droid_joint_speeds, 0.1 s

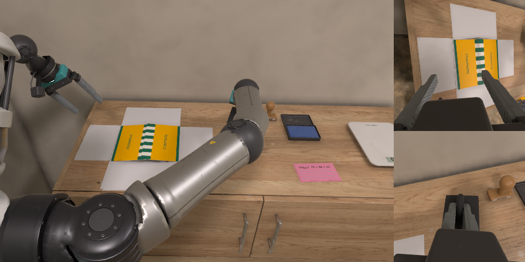R joints 97 52 -115 50 102 -34 16, 642 -461 884, 70 -9 -71, -26 -96 -13, 12. L joints 110 32 -105 82 116 -59 50, 524 26 962, 23 -44 -87, 2 -89 46, 80. Torso joints 136. Camera -225 -306 1484, 77 0 -64, 1 -100 2

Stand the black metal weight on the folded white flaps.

[0.64, 0.35, -0.34, 1.11, -0.24, -0.07, 0.19, 1.00, 0.01, 0.04, 0.00, 0.05, -0.01, 0.02, 0.01, 0.01, 0.005]
